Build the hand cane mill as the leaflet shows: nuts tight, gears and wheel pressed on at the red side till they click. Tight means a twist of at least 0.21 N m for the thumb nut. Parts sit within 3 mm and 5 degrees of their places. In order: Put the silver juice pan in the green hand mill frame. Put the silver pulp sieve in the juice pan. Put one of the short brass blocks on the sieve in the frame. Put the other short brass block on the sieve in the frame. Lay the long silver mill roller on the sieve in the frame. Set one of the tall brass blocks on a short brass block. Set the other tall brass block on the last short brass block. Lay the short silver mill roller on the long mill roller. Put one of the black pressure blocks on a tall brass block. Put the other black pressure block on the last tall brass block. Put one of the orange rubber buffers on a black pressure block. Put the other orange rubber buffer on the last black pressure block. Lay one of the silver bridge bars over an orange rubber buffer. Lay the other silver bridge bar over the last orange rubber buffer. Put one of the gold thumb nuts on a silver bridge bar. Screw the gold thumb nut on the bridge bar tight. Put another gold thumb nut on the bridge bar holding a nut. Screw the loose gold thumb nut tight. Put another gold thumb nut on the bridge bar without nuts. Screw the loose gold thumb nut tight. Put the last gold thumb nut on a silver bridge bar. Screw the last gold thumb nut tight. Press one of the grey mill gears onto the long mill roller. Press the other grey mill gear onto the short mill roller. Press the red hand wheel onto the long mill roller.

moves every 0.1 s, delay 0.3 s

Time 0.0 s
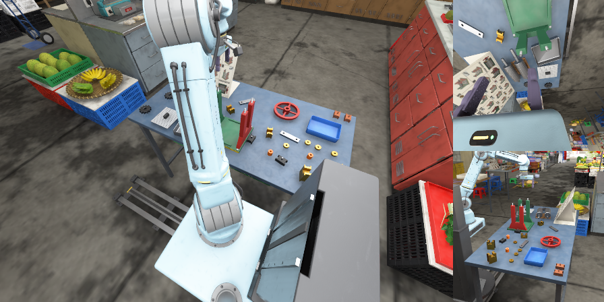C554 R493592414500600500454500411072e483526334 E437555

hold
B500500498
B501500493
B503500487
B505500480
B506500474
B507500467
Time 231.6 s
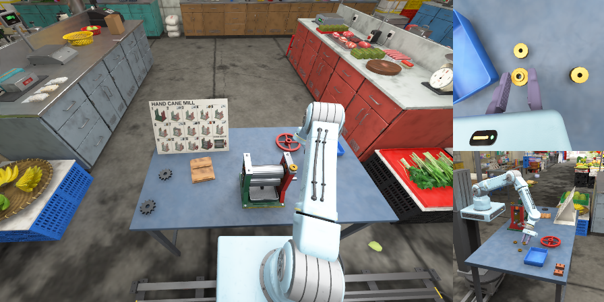C549 R627685389559578481469500405029e576581351 E500549

R491501504515500539500e560512462
R491500504515500539500e562526460
R491499505514500539500
R494500503512500535500
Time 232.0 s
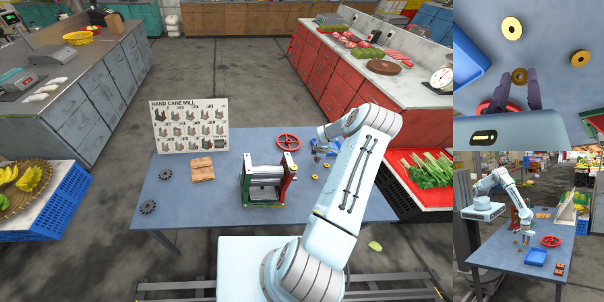C549 R624686390509600499469502405029e601577336 E500549

R495502502510500529500
R497506501507500518500
R499509501503500507500
R500507500
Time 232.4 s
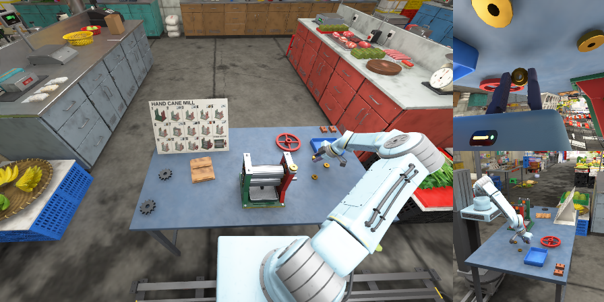C549 R620686392457588519467504406029e624591320 E500549

hold
hold
R500500500
hold
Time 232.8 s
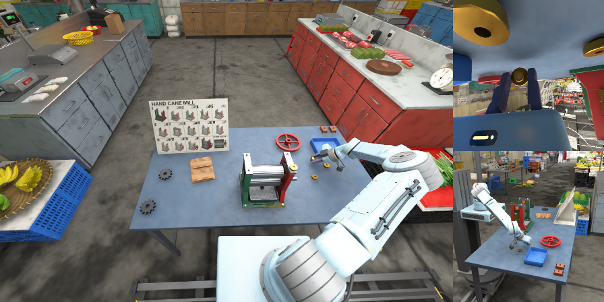C549 R620688392443579524467504406029e630600316 E500549

hold
R500504500
R500508500
R500510500
R500508500
R500505500
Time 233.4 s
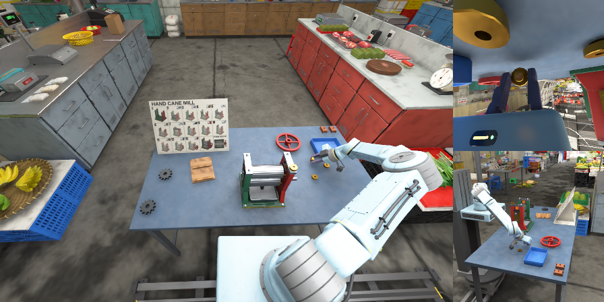C549 R620689392443579524467505406029e630601317 E500549

hold
hold
R500502500500500500515
R500502500500500500508
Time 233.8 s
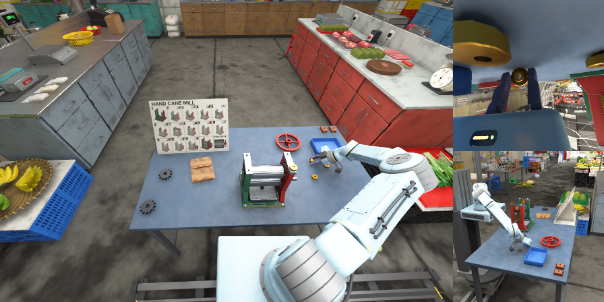C549 R620692392443579524467505406029e630603317 E500549

hold
hold
R500500499
R499500498
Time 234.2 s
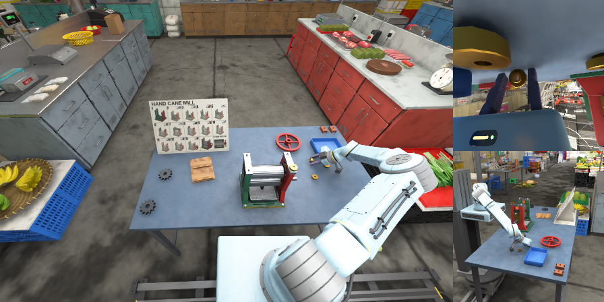C549 R620693392443579524467505406037e630604317 E500549

R499499497
hold
hold
hold
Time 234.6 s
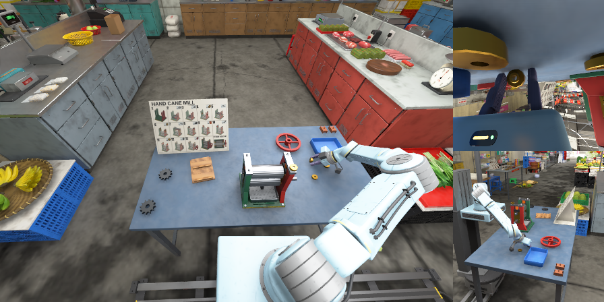C549 R619693392443579524467505406037e630603317 E500549

R507491497
R514481495499500499505
R518472493498500494500
R514471494495500487500
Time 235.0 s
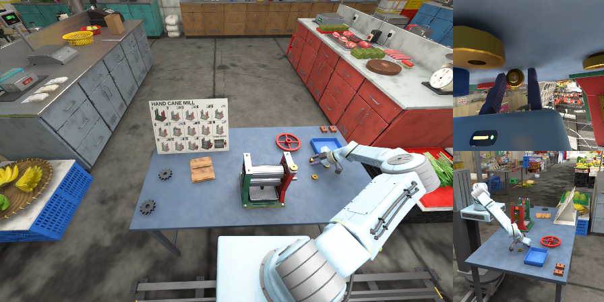C549 R619692391443579524467505406037e630603316 E500549

R501479500491501477500
R487491506488501469500
R481497509487500466500e441458542
R482498508487500465500e438470541
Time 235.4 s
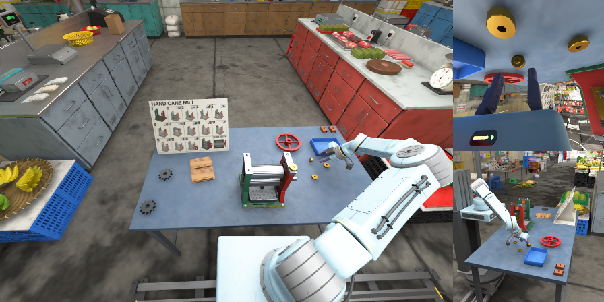C549 R626681389455587520467504406042e628592315 E500549

R482499508487500464500e436482541
R481500509487500464500e436494540
R481500509487501464500e437506539
R482501508487501465500e434516538
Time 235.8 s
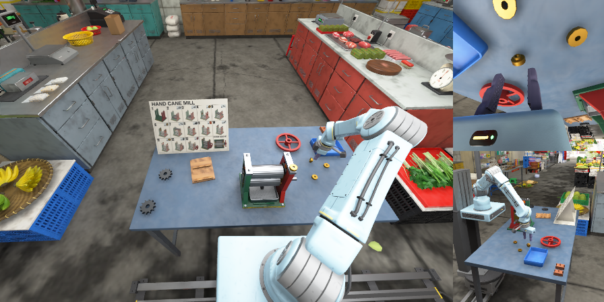C549 R619680392502600501467502406042e606574331 E500549

R483502508488500467500e434525535
R487505507490500470500
R494509504492500476500
R501510501495500486500
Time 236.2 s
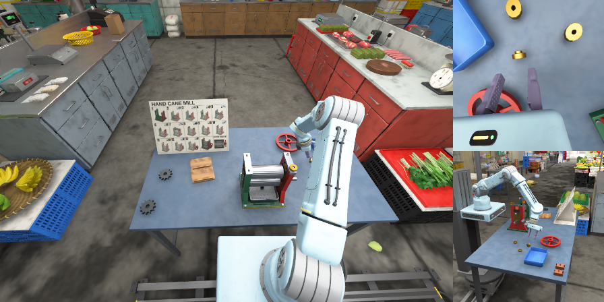C549 R611680395550585482466500406042e579576347 E500549

R505508499497500494500
R505504498
R501503499
hold
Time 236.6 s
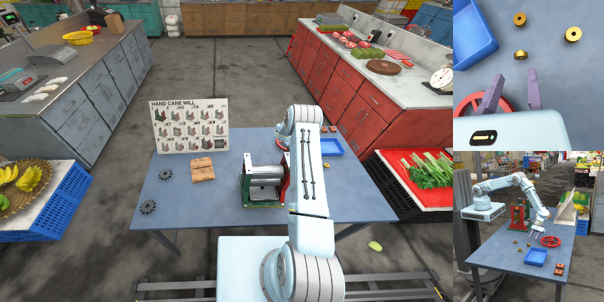C549 R610683396571565475466500406042e562587357 E500549

hold
hold
R507507497500503500500
R515514495500505500500
R518516494500504500500
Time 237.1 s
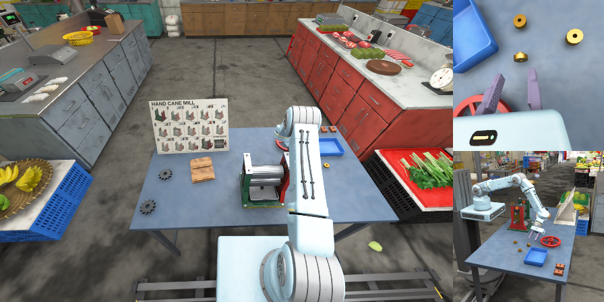C549 R610684396572564474466500406042e561589357 E500549

R515514494
R512510495
R509508496
hold
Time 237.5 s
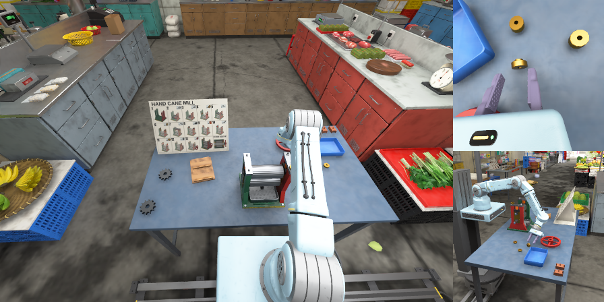C549 R615689394571564470462500408042e565594358 E500549

R501501500
hold
R500500500500500500477
hold
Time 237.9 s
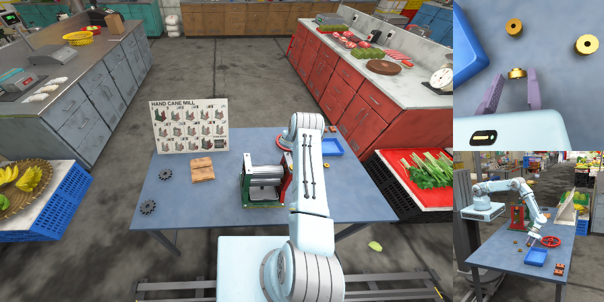C549 R619692393571564470461500408042e567596358 E500549

hold
hold
hold
hold
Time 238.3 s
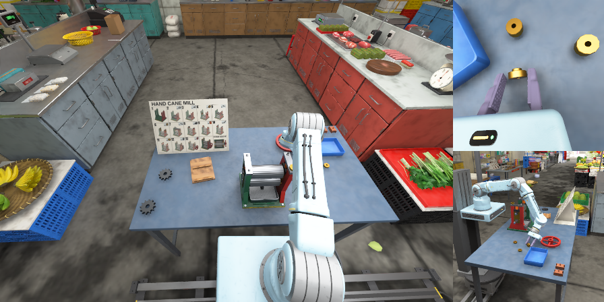C549 R619692393571564470462500408033e567596358 E500549

R500495500
R500486500
R500480500
R500481499
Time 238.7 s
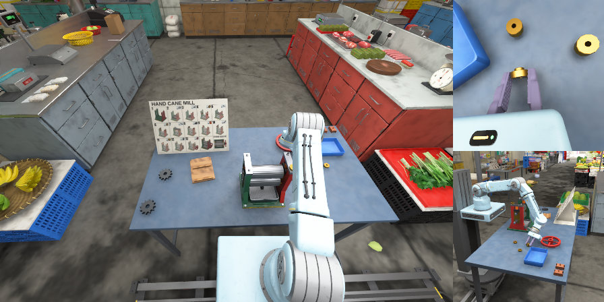C549 R619692393571564470462500408027e567596358 E500549

R500484500
R500489500
R500494500
R500498500
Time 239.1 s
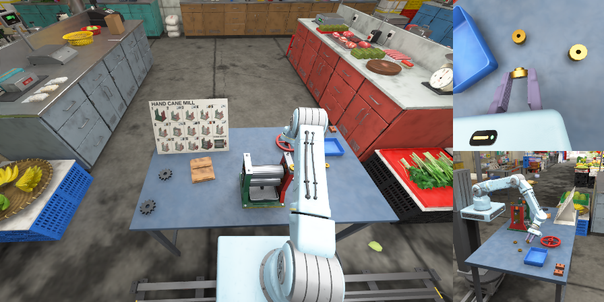C549 R619684393571564471462500408027e567590357 E500549

hold
hold
hold
R496490498500500505500
R491478495500499511500
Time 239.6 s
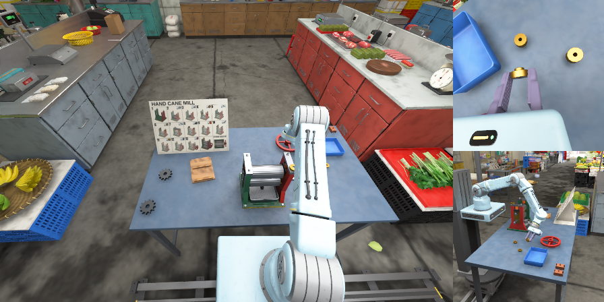C549 R619682393571564470462500408027e566588356 E500549

R484468489500499517500
R477465484500499523500
R469462480500498528500e529448462
R464461477501497532500
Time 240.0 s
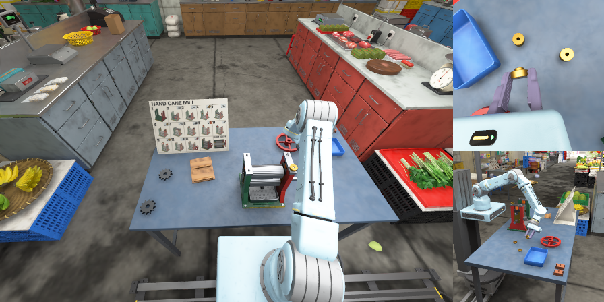C549 R616676391564572471463496407027e568582353 E500549

R461461476502496535500
R460461476504495536500
R459460476506495536500
R460459476507495535500
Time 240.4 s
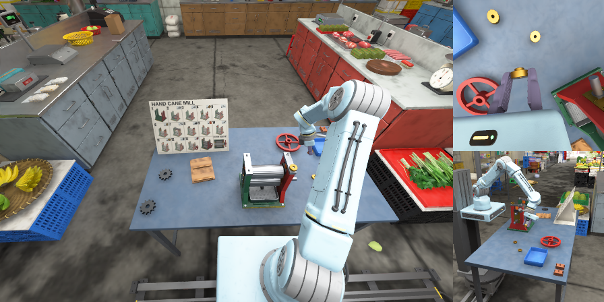C549 R602659383530592475472483406027e579560338 E500549

R460459477508495534500
R460459477509495534500
R461460477510496531500
R463464478509497527500
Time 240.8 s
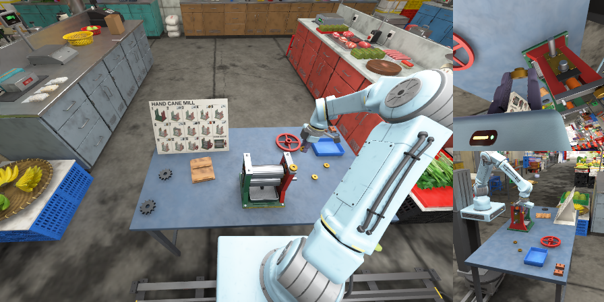C549 R585642373482597485490482402027e591546317 E500549

R467479480508497522500
R476496485506498516500
R487506492503500509500
R495509497501500504500
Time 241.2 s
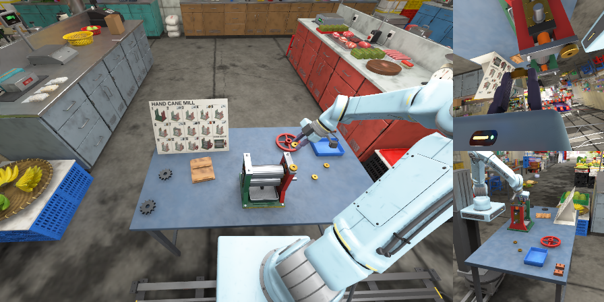C549 R568626363445583496501495400027e599540298 E500549

R499507500
hold
hold
hold
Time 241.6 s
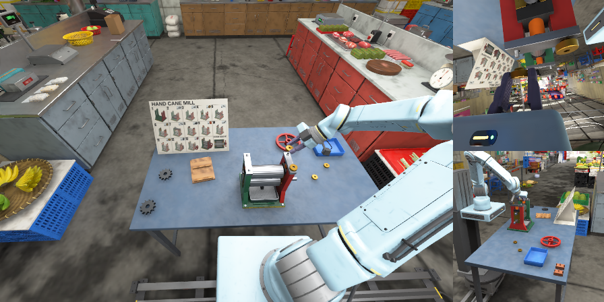C549 R563628360435576498503500400027e605542294 E500549

hold
R501505500
R502509500500501501500
R502510500
R502508500
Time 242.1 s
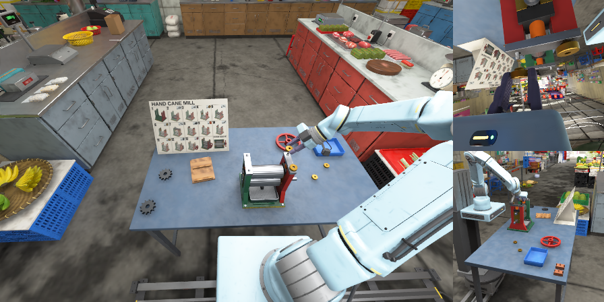C549 R564629360435576498503500400027e605542295 E500549

R500507500
R500506500500502500500
R499504500500510500500
R498503501500520499500
